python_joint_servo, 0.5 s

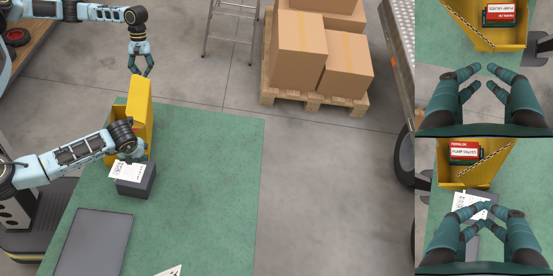R joints 76 46 -78 79 98 -76 29, 559 -194 182, 4 38 -93, 100 1 4, 0, tips 18 -5 130, 19 6 130, -19 7 129, -19 -4 130. L joints 54 41 -44 84 78 -91 30, 548 202 183, 5 -37 -93, -100 0 -5, 9, tips 18 13 131, 19 -12 132, -19 -13 131, -19 12 131. Torso joints 799. Base. Camera 721 -877 1135, 6 62 -78, 100 -3 6
right.servo_j([1.331, 0.808, -1.369, 1.386, 1.714, -1.331, 0.508])
right.gripper.move(0.000)
right.move_thumb(0.018, -0.005, 0.130)
right.move_index(0.019, 0.006, 0.130)
right.move_middle(-0.019, 0.007, 0.129)
right.move_ring(-0.019, -0.004, 0.130)
left.servo_j([0.935, 0.720, -0.771, 1.468, 1.366, -1.592, 0.524])
left.gripper.move(0.009)
left.move_thumb(0.018, 0.013, 0.131)
left.move_index(0.019, -0.012, 0.132)
left.move_middle(-0.019, -0.013, 0.131)
left.move_ring(-0.019, 0.012, 0.131)
torso.move(0.799)
base.move(0.000, 0.000, 0.000)

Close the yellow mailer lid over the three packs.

right.servo_j([1.367, 0.684, -1.367, 1.160, 1.757, -1.484, 0.275])
right.gripper.move(0.053)
right.move_thumb(0.018, -0.034, 0.131)
right.move_index(0.019, 0.035, 0.132)
right.move_middle(-0.019, 0.034, 0.131)
right.move_ring(-0.019, -0.035, 0.131)
left.servo_j([1.064, 0.605, -0.820, 1.212, 1.383, -1.715, 0.290])
left.gripper.move(0.049)
left.move_thumb(0.018, 0.034, 0.130)
left.move_index(0.019, -0.032, 0.131)
left.move_middle(-0.019, -0.033, 0.131)
left.move_ring(-0.019, 0.033, 0.131)
